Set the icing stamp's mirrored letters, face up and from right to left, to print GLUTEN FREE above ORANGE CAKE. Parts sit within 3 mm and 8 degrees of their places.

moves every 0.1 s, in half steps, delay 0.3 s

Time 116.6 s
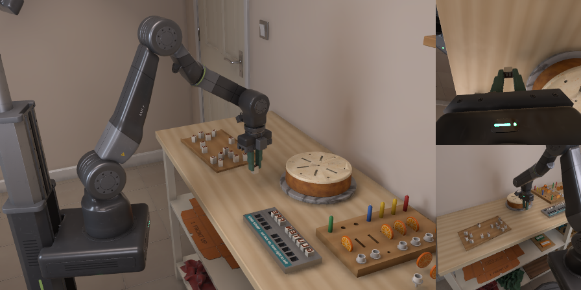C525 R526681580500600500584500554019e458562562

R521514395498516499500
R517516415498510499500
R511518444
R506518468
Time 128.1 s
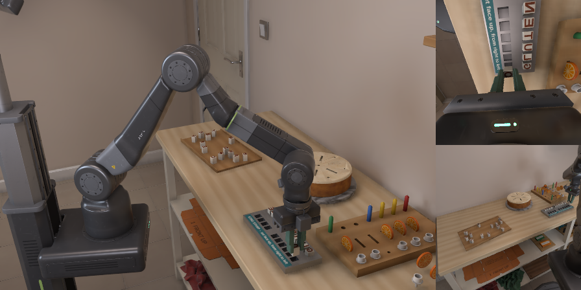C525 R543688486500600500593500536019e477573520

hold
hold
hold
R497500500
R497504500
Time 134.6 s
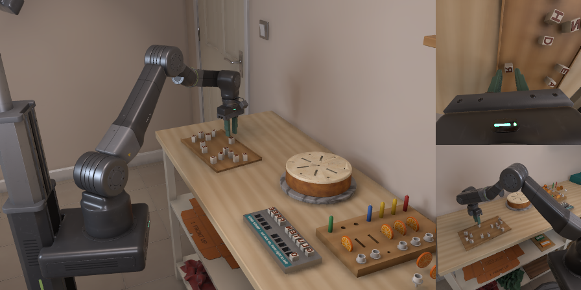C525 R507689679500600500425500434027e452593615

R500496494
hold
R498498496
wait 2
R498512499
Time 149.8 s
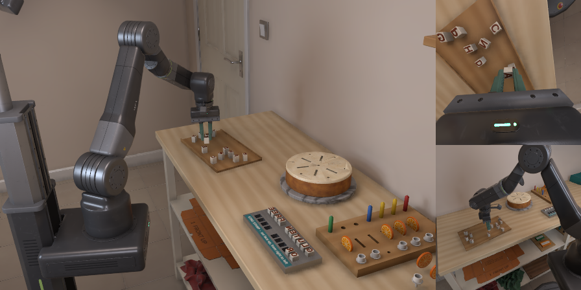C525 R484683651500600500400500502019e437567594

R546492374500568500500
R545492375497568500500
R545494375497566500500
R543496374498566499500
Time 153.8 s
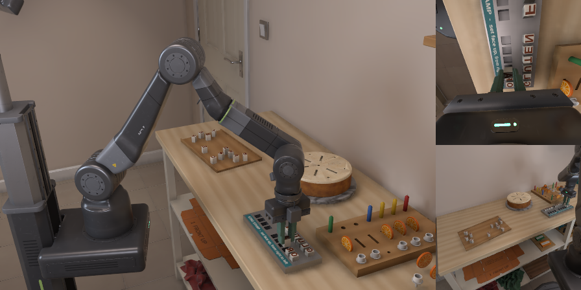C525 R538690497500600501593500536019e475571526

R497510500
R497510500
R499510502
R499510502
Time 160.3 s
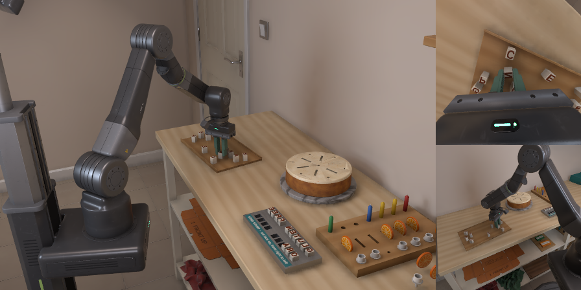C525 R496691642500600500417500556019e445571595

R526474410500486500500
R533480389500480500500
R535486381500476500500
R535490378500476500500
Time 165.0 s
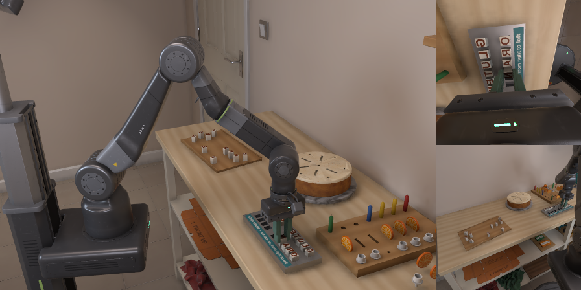C525 R536693503500600500407500464019e475570528

R497508500
R497506500
hold
R499500502
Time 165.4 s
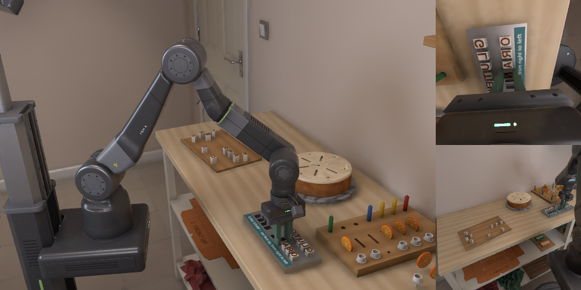C525 R536695503500600500407500464019e476571528

hold
R499500502500500500510
R499500502500500500508
hold
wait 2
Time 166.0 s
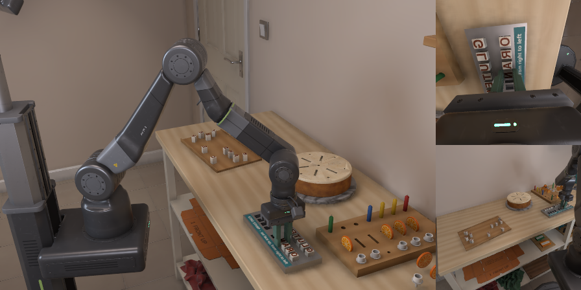C525 R536696503500600500407500464019e476571528

R497484500
R497464503
R495458527500498500500
R491464560500492500500
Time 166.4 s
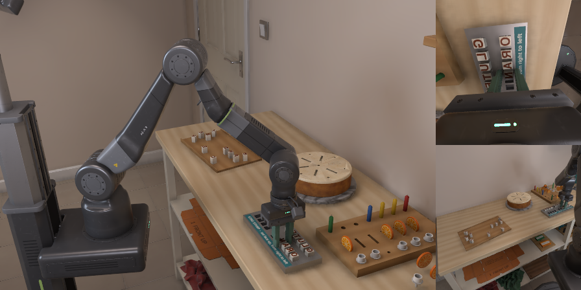C525 R536695503500600500407500464027e476571528

R484474594500482500500
R482478615500470500500
R481484628500464500500
R480488632502462501500
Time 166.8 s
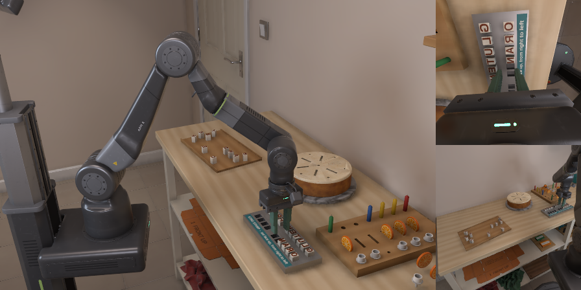C525 R535688514500600500409500458027e470566534

R479490631503462500500
R480492629501460498500
R480494630500460500500
R480496630502462501500
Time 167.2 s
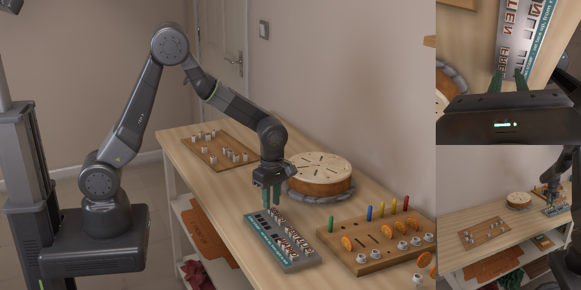C525 R531685542500600500424500435027e464563547

R480498630502462501500
R480498630501460498500
R480500630501460498500
R480500629502462501500
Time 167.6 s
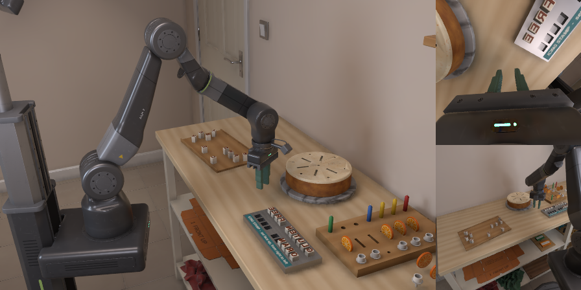C525 R528684570500600499446499416027e460563560

R480502630502462501500
R481504628503462500500
R481506628503462500500
R481506628500462500500
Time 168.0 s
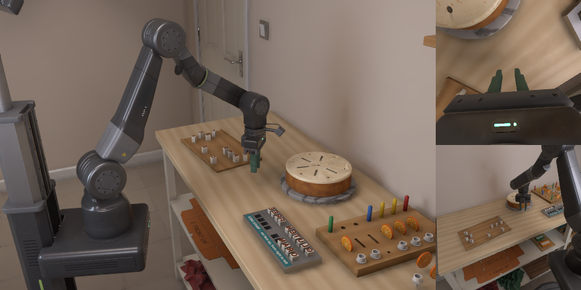C525 R524685598500600499472499404027e458566573

R481508620500466500500
R482510605503472500500
R487512581503482500500
R491512558
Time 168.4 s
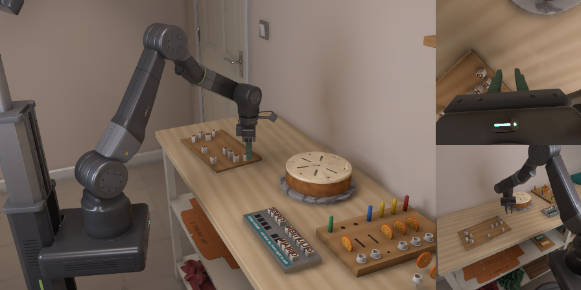C525 R520686626500600499500499400027e457572587

R494510532500498500500
hold
R498498499
R500496497503500500500
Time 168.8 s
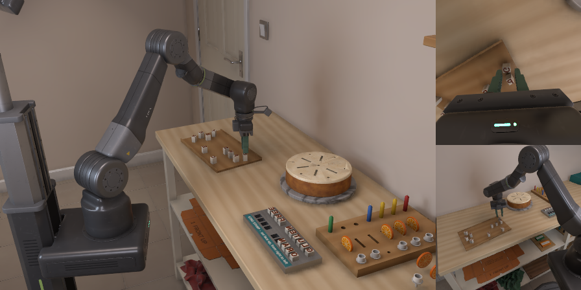C525 R518690639500600499508499400027e458577594

R498498499
hold
hold
hold
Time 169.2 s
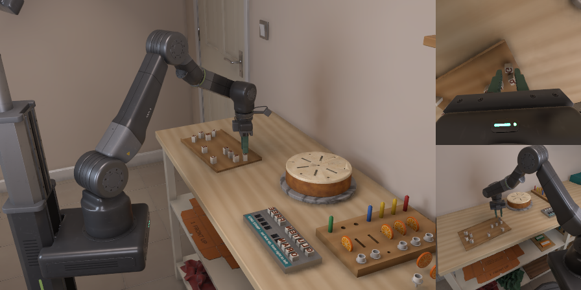C525 R519689639500600500508500400027e458577594

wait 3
R498496496
hold
R498498496
hold
hold
R500512497500498500500
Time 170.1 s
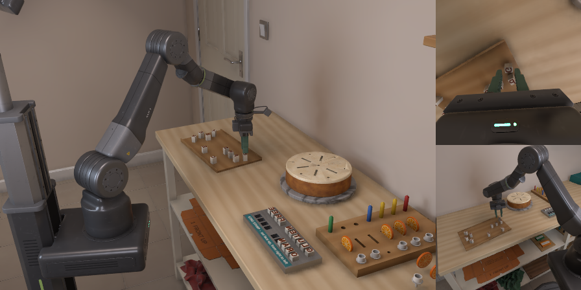C525 R518689639500600500508500400027e458577594

R500526497500496500500
R498528499
R498520499500500500486
R497512497
hold
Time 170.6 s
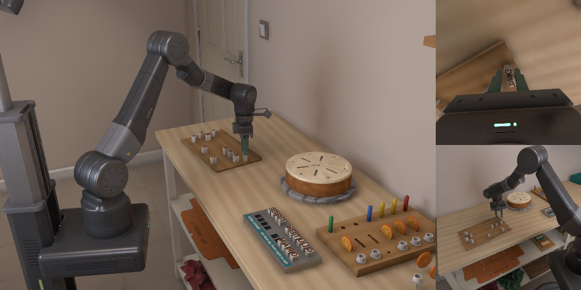C525 R519693639500600500510500401027e459579595

R498500499
hold
hold
R498498499500500500493
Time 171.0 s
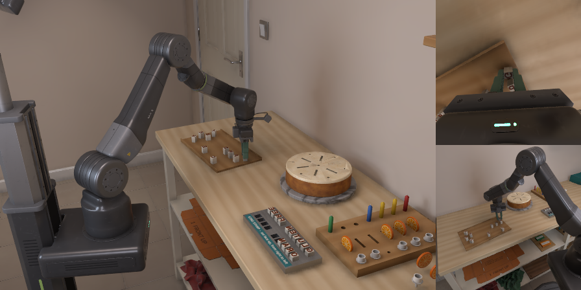C525 R519695639500600500510500400019e459579596

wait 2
R497476497
R498454496
R499448486
R502456470500508500500
R506466443500532500500
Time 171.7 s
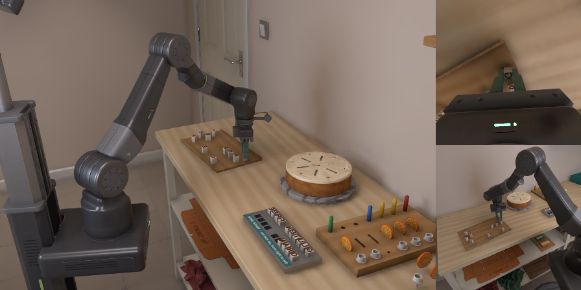C525 R519692639500600500510500400019e458577595

R510476417500558500500
R512482405500580500500
R512486405498592499500
R510490407498596499500
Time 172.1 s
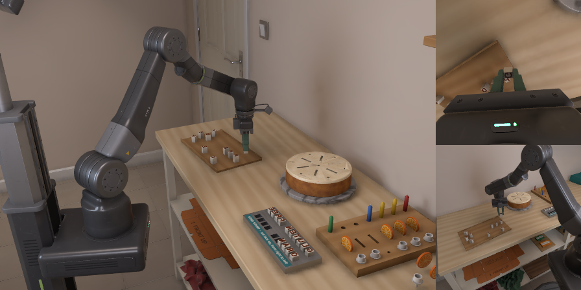C525 R520684630500600500494500400019e456571586

R510492407500598500500
R510492407500598500500
R510492407500598500500
R510494407500598500500
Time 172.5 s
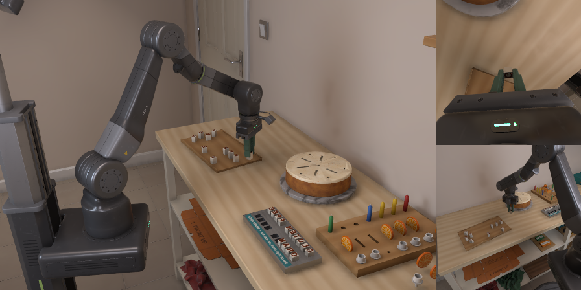C525 R522682611500600500433500426019e456566576

R510496407500598500500
R508496407499598502500
R509496408499598502500
R510498407498596499500
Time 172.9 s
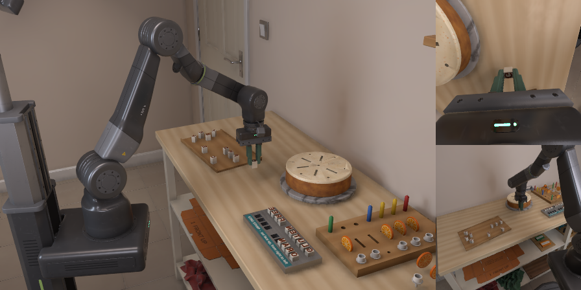C525 R525681591500600501401500490019e457563567

R510500407498596499500
R509500408500598500500
R511500410500598500500
R510500407500598500500
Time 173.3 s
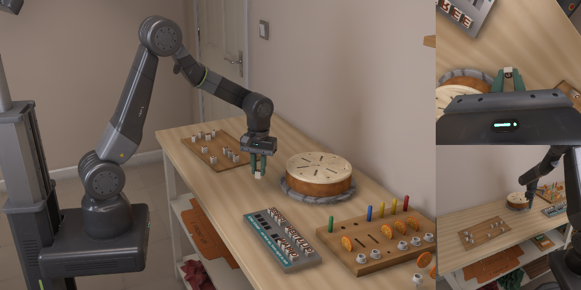C525 R527681571500600500419500558019e458561558

R510500407500598500500
R509502408498598499500
R511504410497598500500
R511506410500598500500
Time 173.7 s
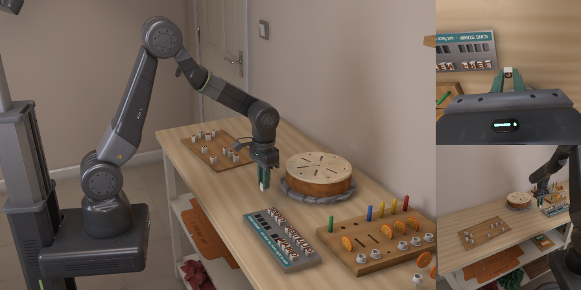C525 R529681551500600501478499598019e460561550

R509506408500598500500
R509508408500596500500
R511510410498592499500
R508514416498576499500
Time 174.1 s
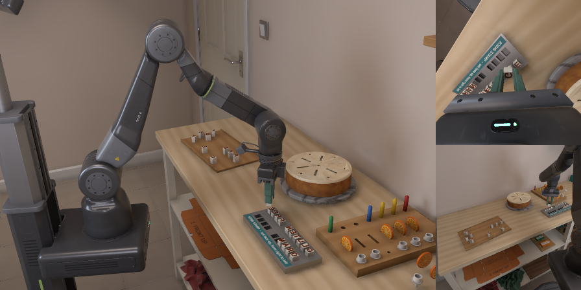C525 R532682532500600500549500587019e464562541

R508516426498552499500
R504518449500528500500
R502518473500510500500
R501512490
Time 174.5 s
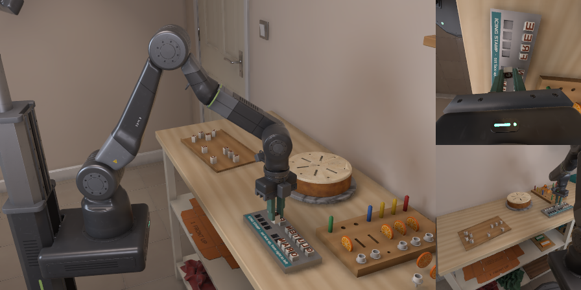C525 R534685513500600500590500543019e468565533

R500502497498500499500
hold
hold
hold
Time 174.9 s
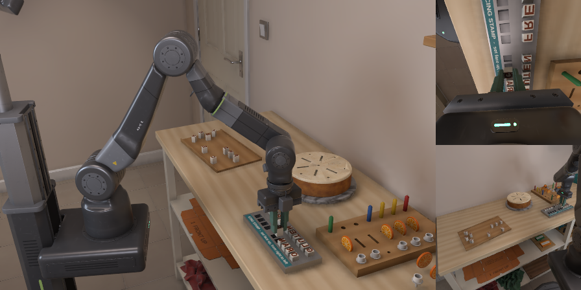C525 R535688507500600500593500536019e470567531

hold
R497500503
hold
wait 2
R499500502
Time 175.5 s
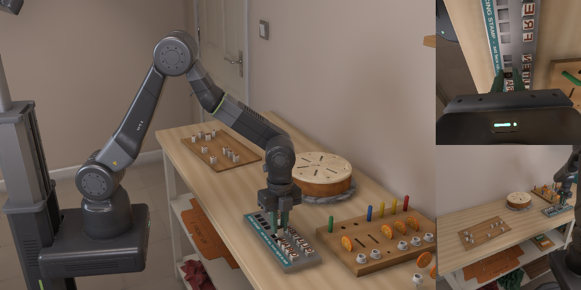C525 R535688508500600500593500536019e470567531

R499506502
R497510500
R497510500
R497510500
R499510502
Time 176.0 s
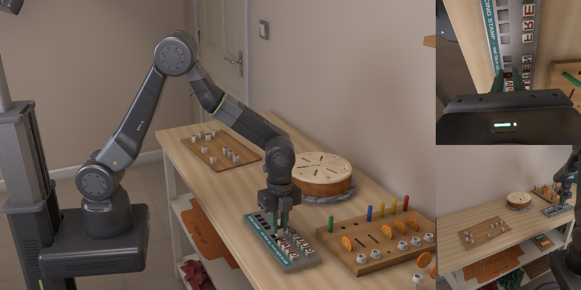C525 R535689508500600500593500536019e471567531

R499510502
R497510500
R497510500
R497510500
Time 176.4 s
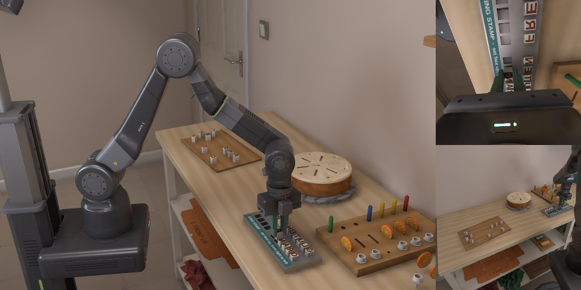C525 R535692508500600500593500536019e473568531

R499510502
R499510502
R497510500
R497506500
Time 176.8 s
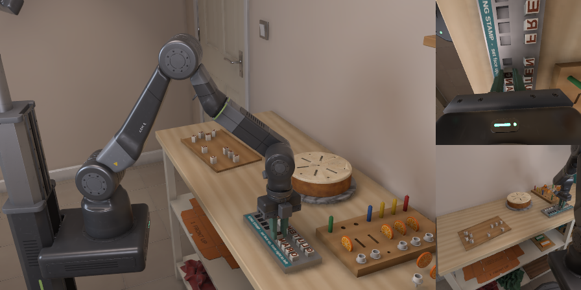C525 R534694508500600500593500536019e474569531

hold
hold
R499500502500500500510
R499500502500500500508
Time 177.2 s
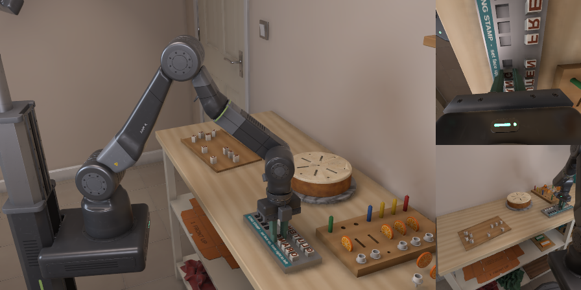C525 R534696508500600500593500536019e475570531

hold
hold
R497492500
R497474500
R494460510500498500500
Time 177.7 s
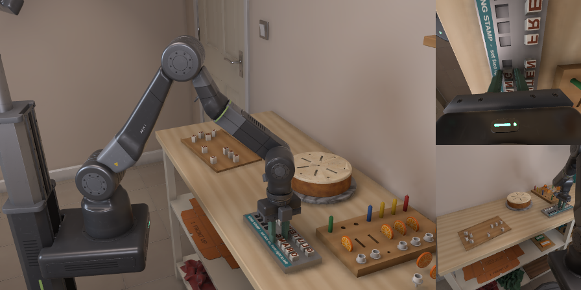C525 R535696508500600500593500536027e475570531

R485462537500492500500
R475472568500480500500
R463478597500458500500
R456482615500438500500
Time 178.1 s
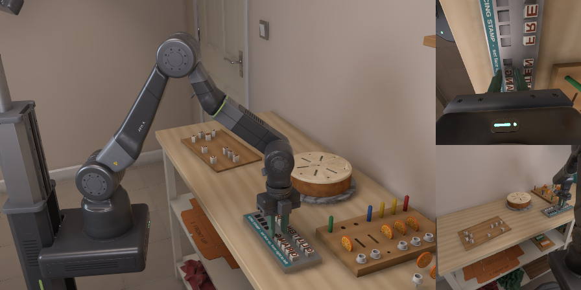C525 R533690511500600500593500538027e470566533

R452486619500426500500
R454488620500422500500
R454490620502420501500
R452492622502420501500
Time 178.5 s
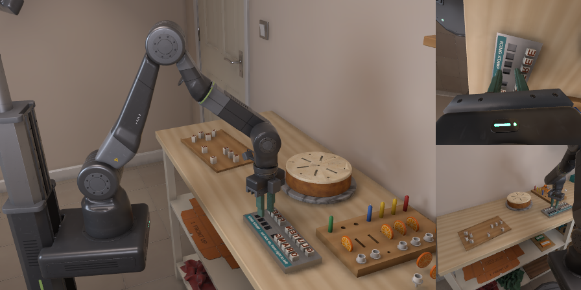C525 R525686534501600499570500572027e461561544

R452494619502420501500
R452496619500420500500
R454498620500420500500
R454498623502420501500
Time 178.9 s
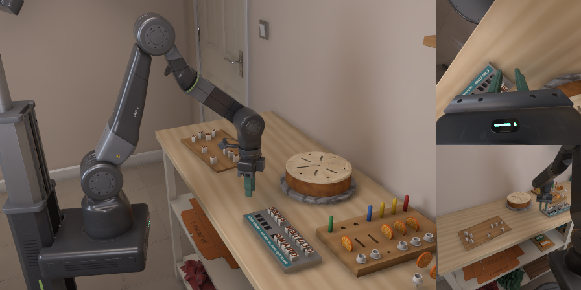C525 R515685560500600499518501598027e453558554

R454498620502420501500
R454498620502420501500
R454500620502420501500
R454502620502420501500
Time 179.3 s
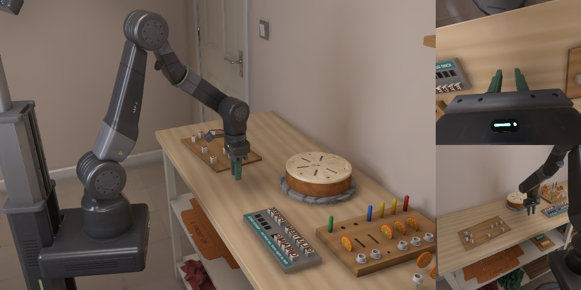C525 R506684586500600499460501591027e447557565

R454502620502420501500
R455502622502420501500
R455504622503420500500
R455506619503422500500
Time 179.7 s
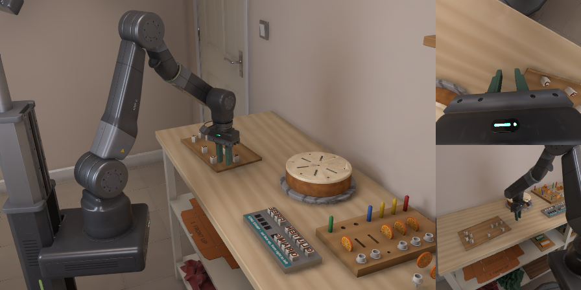C525 R496685612500600499415501553027e442560576

R453506618502422501500
R456506615500426500500
R459508604500440500500
R465510588502458501500
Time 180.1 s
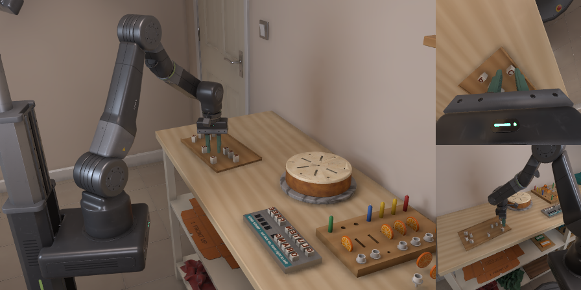C525 R487686638500600500400500497027e439565589

R474512565502478501500
R484512541503492500500
R493506518
R497502503
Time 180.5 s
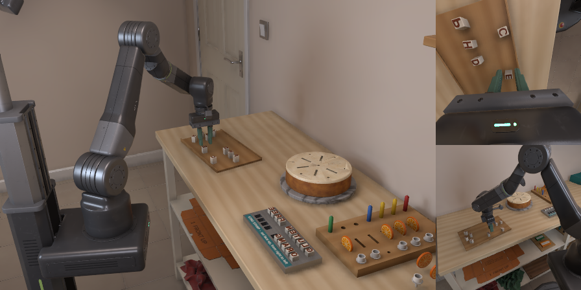C525 R479688657500600499407500464027e436571600

hold
hold
hold
hold
R501498496
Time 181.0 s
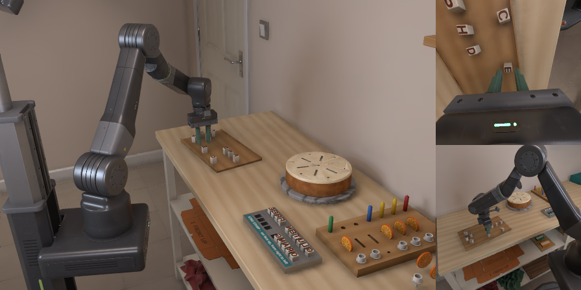C525 R478689660500600500407500464027e436572602

hold
hold
R498498496
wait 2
R500508500
R501522498
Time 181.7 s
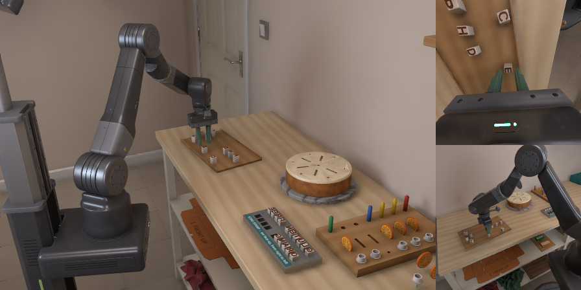C525 R479689659500600500407500464027e436572601

R500528497
R500524497500500500486
R498514499
R500506500
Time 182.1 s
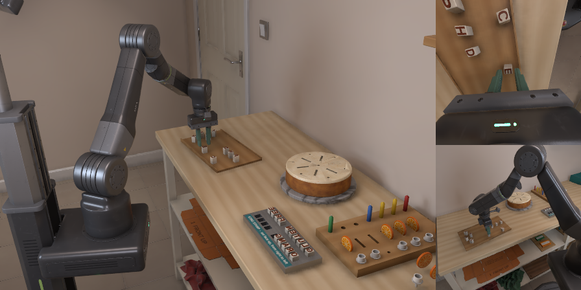C525 R479693659500600500407500464027e437573603

hold
R500500497
hold
hold
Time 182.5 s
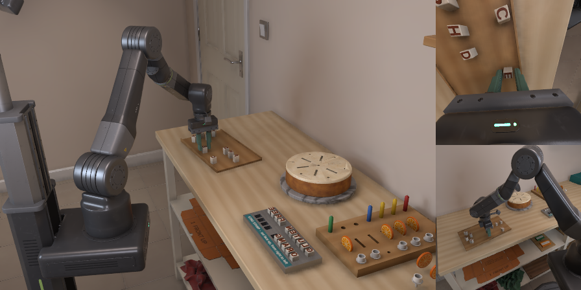C525 R479695659500600500407500464022e437575604

R498498499500500500493
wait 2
R500476497
R501452496
R504446483
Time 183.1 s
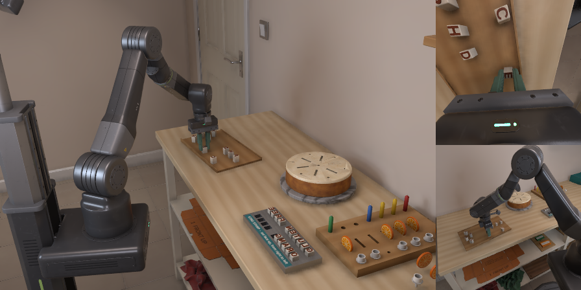C525 R479695659500600500407500464019e437575604

R511458465
R524470431
R538476402
R544482383
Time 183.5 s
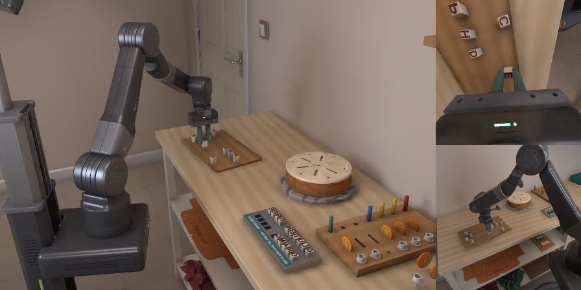C525 R480686656500600500407500464019e436569598

R545486375
R544490375
R546492374
R547492375
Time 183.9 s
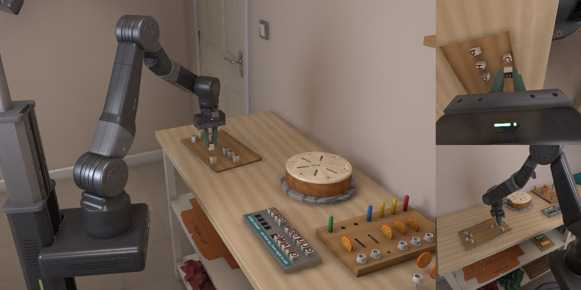C525 R489682633500600501407500464019e438562584

R546494374
R546496374
R546496374
R546498374
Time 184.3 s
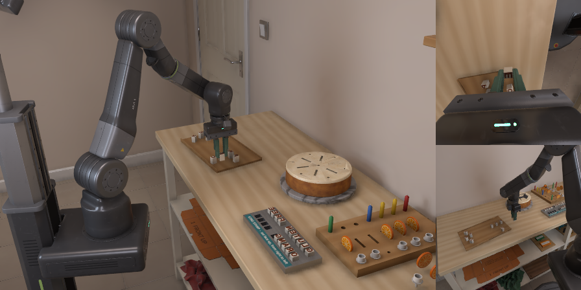C525 R498681606500600501407500464019e442558571

R547500375
R547500375
R547500375
R546502374
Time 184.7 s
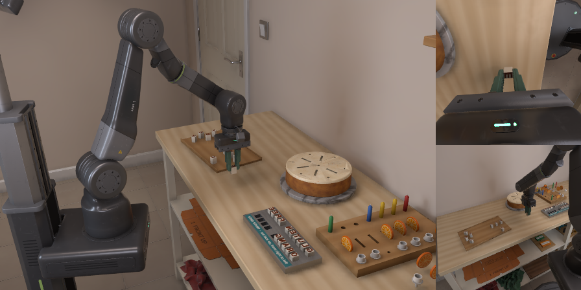C525 R508681579500600501407500464019e446556560

R546504374
R547506375498502499500
R547508375
R547510375
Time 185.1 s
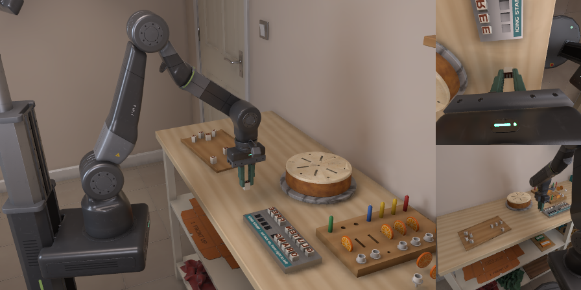C525 R518681553500600501407500464019e452557551

R546514380
R542516394
R534518413
R520518441
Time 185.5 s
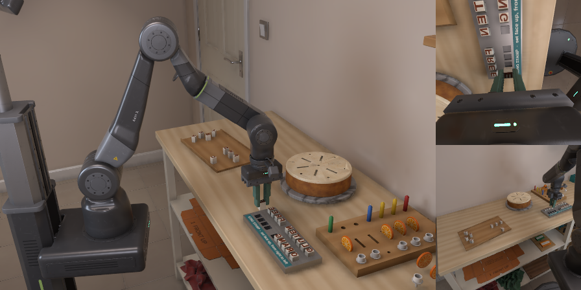C525 R527684527500600501406500465019e462561540

R510518469
R503512490
hold
hold
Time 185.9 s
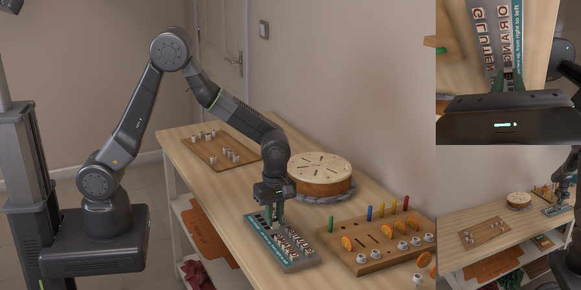C525 R533688513500600501406500465019e468565534

hold
hold
hold
R497498503
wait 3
